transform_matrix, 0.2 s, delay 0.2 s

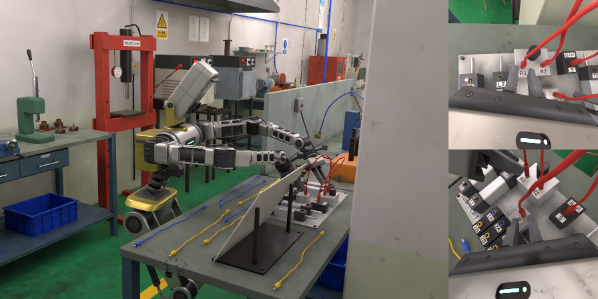R 599 113 87, 46 53 -71, 76 -65 1, 20. L 688 212 95, 57 -27 -77, -44 -90 -1, 20. Base. Camera 840 -1784 672, -30 93 -22, 95 31 4
right matrix: 0.456 0.764 0.457 0.599 0.548 -0.645 0.532 0.113 0.701 0.007 -0.713 0.087; gripper: 0.020
left matrix: 0.692 -0.439 0.573 0.688 -0.346 -0.899 -0.270 0.212 0.633 -0.012 -0.774 0.095; gripper: 0.020
base: 0.000 0.000 0.000

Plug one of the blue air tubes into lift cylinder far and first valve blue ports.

right matrix: 0.480 0.799 0.362 0.561 0.684 -0.600 0.416 0.068 0.549 0.048 -0.834 0.102
left matrix: 0.687 -0.557 0.466 0.642 -0.533 -0.823 -0.197 0.225 0.493 -0.114 -0.862 0.112
